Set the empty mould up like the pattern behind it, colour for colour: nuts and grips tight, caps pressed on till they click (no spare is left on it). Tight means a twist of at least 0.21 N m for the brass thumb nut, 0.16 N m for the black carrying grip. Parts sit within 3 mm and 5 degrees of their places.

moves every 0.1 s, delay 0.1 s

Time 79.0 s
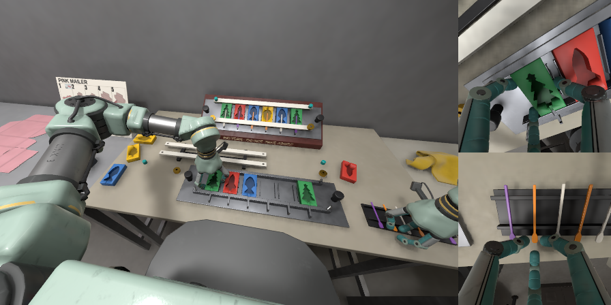C547 R631627285499600500571500430021t500482646i517509647m484509647e645553217 L483627334500600500599500483065t500543647i533479646m467479646e414553328

hold
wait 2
R499499499t500505500i495497500m505497500 Lt500497500i499502500m501502500
L499498499t500499500i500500501m501500500
Rt500501500i498499499m502499499 Lt500502500i501499500m499499500
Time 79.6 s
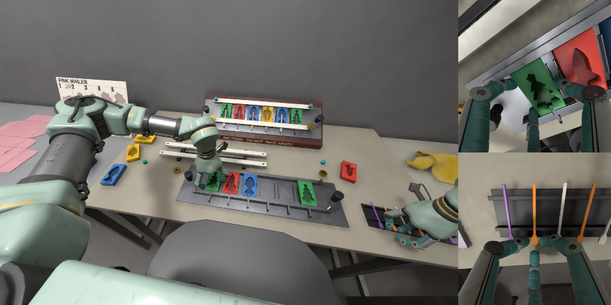C547 R631628285500600500571500430019t500483647i516509647m485509647e645553218 L483627334500600500599500483065t500543647i533479646m467479646e414553328

R499499500t500504498i493496497m506496497 L499496499t500503500i502499500m497499500
Rt500505498m506497497 L499490500t500504500i504498500m496498500
R499497500 L498482500i503499500
R499490499 L493470502t500500499i504499500m496499500
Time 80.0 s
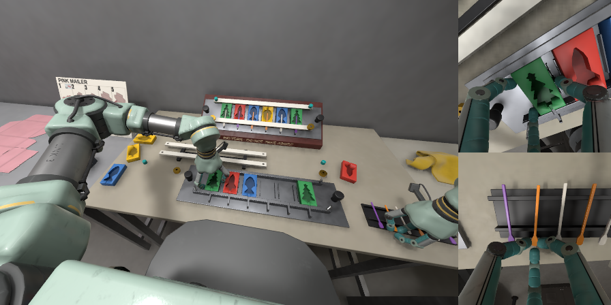C547 R631628285500600500571500430008t500487646i510507646m491505645e645553218 L483626334500600500599500483070t500547647i535477647m465477646e414552328

R498480499i497495498 L483463505500498500500t500499500
R489468501 L463466513499495500500i503500500m497500501
R476461503 L444474522499491500500t500499500
R453465508500499500500 L429486528500489500500
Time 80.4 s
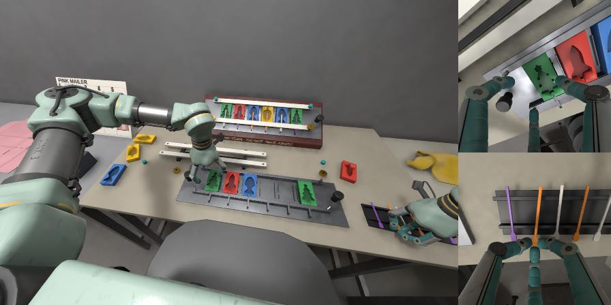C547 R630623285499600500571500430006t500487646i510507646m493504644e645553217 L479616336500600500599500485075t500547647i539477647m462477646e409545326

R433475512500498500500e500493540 L422493530500488500500
R418487514 L420498531500488500500
R413494515500498500500 L420498531500488500500
R411498515500498500500e488493580 L420499531500488500500e474501478
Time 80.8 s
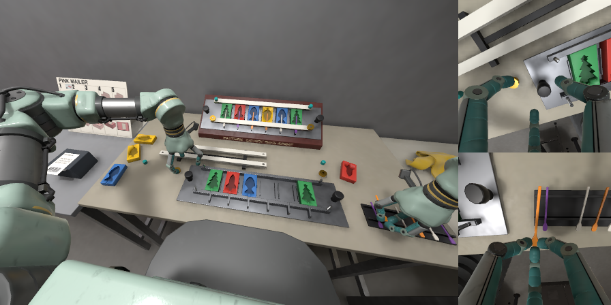C547 R613615289500600500572500431006t500487646i510507646m493504644e645552227 L456613346500600500600500498076t500546647i539477647m460476647e393544316

R411499515e480494588 L420499530500488501500e471503473
R410498515500498500500 L420499531501488501500e477503477
R410499514 L420499530501488500500
R410499514500498501500 L420499531501488500500
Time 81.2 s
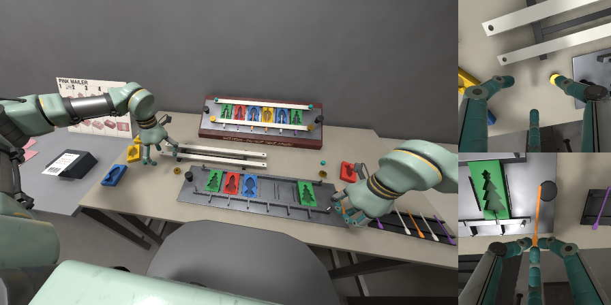C547 R584614295501600500574500432006t500487646i510507646m493504644e641550254 L430613357500600499599500511076t500546647i539477647m460476647e382544306

R411499514 L420499530501488500500
R411499515500498501500 L421500530500488501500
R411499515 L424502529500488501500
R411499515500498501500 L435511525500490501500
